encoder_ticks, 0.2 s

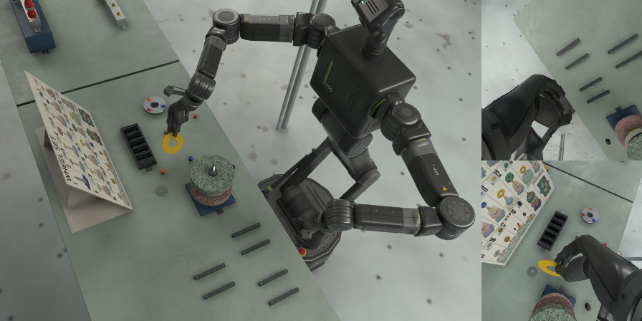R joints 84 35 -85 86 63 -88 149, 587 -178 1048, 36 44 -82, 7 -89 -45, 0, tips 15 39 124, 24 52 125, 6 52 125, -10 43 56, -22 42 51. L joints 87 78 -90 111 96 -78 125, 392 319 1047, 8 -75 -66, 1 -66 75, 40, tips 15 -19 124, 21 -74 125, 4 -75 125, -12 -75 122, -28 -77 109. Torso joints 393. Base. Camera 965 696 2294, -35 -45 -82, -87 48 11
3000,2443,1086,3029,2761,1051,3743,0,15,39,124,24,52,125,6,52,125,-10,43,56,-22,42,51,3034,2941,1025,3310,3144,1161,3471,40,15,-19,124,21,-74,125,4,-75,125,-12,-75,122,-28,-77,109,393,0,0,2048

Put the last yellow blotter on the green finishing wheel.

2991,2477,1116,3039,2857,1108,3701,0,16,48,121,23,48,124,6,48,123,-10,43,55,-21,42,51,3034,2941,1025,3310,3144,1161,3471,40,15,-19,124,21,-74,125,4,-75,125,-12,-74,122,-28,-77,109,393,0,0,2048
